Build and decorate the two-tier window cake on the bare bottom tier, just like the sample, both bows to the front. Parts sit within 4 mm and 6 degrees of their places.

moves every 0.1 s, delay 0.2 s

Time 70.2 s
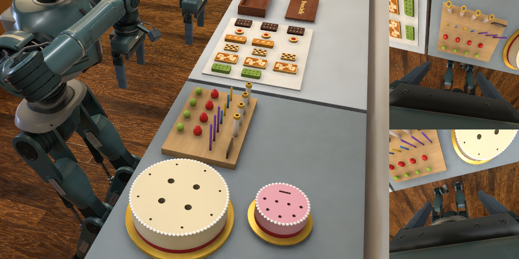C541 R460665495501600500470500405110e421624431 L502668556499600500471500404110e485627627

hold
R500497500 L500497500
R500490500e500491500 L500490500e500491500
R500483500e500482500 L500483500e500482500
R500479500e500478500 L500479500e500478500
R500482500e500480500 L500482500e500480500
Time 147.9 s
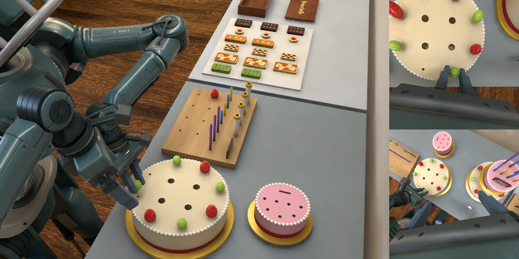C541 R470646381538591518543500410110e416632314 L466712435532594484454501411024e486641505

L500505500
L500505500e500500498
L500505500
L500505500
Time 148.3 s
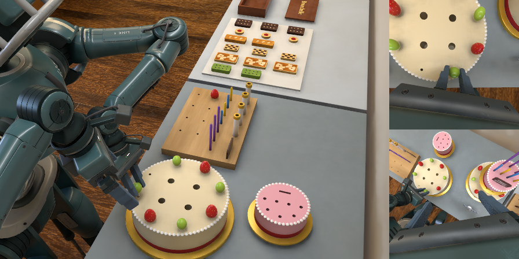C541 R470646381538591518543500410110e416632314 L466714435532594484454501411024e486642505

L500505500
L500505500
L500506501
L500505501
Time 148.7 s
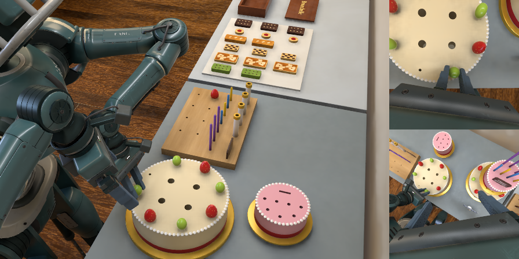C541 R470646381538591518543500410110e416632314 L466716435532594484454501411024e487643504

L501503500
hold
hold
L500500500500500500510
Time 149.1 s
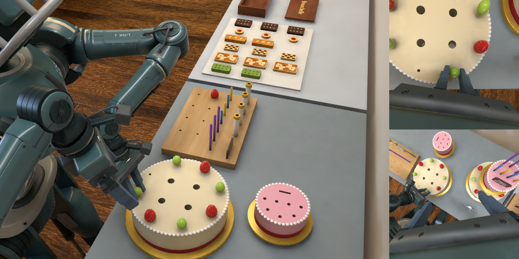C541 R470646381538591518543500410110e416632314 L466718435531594484454500411024e487644504

hold
hold
hold
L500499500500500500505
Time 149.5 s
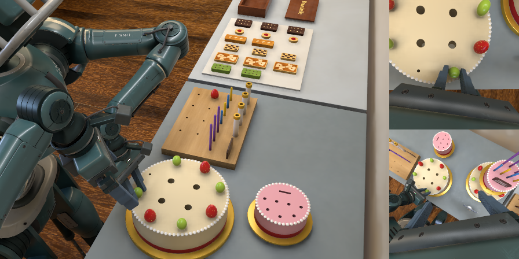C541 R470646381538591518543500410110e416632314 L466718435531594484454500411033e487644504

L500492500
L500481500500500500511
L502470504500499500500
L506464509
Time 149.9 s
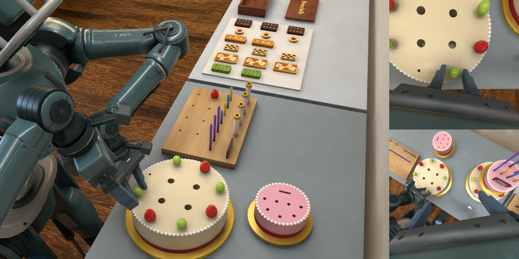C541 R470646381538591518543500410110e416632314 L466717435531594484454500411039e487643504

L516475521500497500500
L527491534500494500500
L532502542501492501500
L533504544501492501500
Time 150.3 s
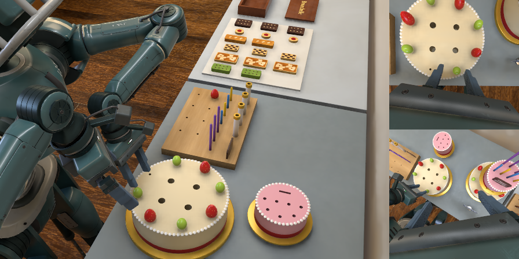C541 R470646381538591518543500410110e416632314 L469704440532593485456500410050e485635513

L532503544500493500500
L531503544500493500500
L529504546500492500500e473502545
L526504547501492500500
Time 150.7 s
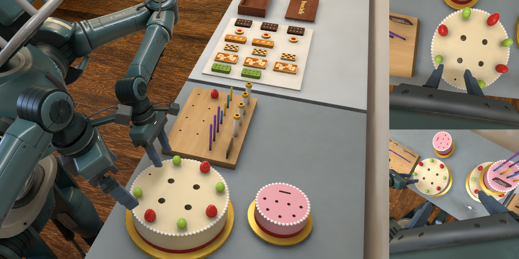C541 R470646381538591518543500410110e416632314 L483705458532594488466500406050e478637536

L523503548501492500500
L521503549500492500500
L518504551500492500500
L516504551501492500500
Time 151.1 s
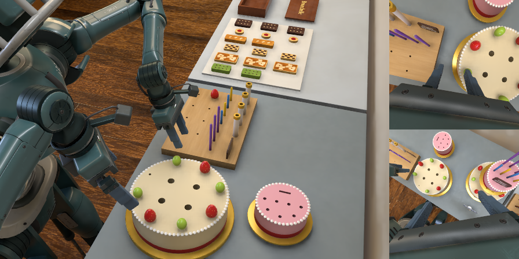C541 R470646381538591518543500410110e416632314 L494707478533594492477500403050e465639555

L513503552501492500500
L511503553501492500500
L510504553500492499500e463507520
L510504553500492499500
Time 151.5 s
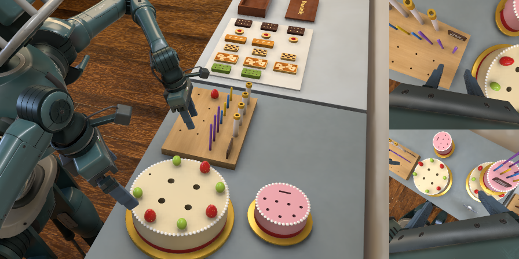C541 R470646381538591518543500410110e416632314 L501709501533594496489500401050e449643568

L509503553501492500500
L509504553501492500500
L510503552500492500500
L510503552500492500500
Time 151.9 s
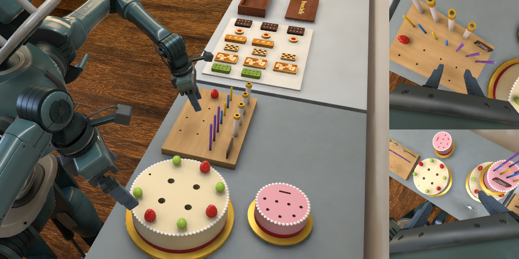C541 R470646381538591518543500410110e416632314 L505710524534594500501500400050e434646575

L510503553501492499500
L510504553501492499500
L511511548500493500500
L513520543500494500500
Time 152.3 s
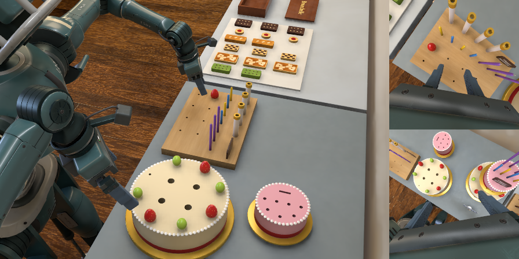C541 R470646381538591518543500410110e416632314 L509712547534594504513500401050e425648578

L513525529501496500500
L511525514
L507517504500499500500
hold
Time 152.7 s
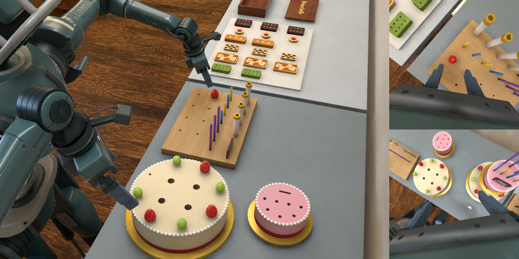C541 R470646381538591518543500410110e416632314 L513719565533594507521500402050e425649578

hold
hold
L500500500
hold
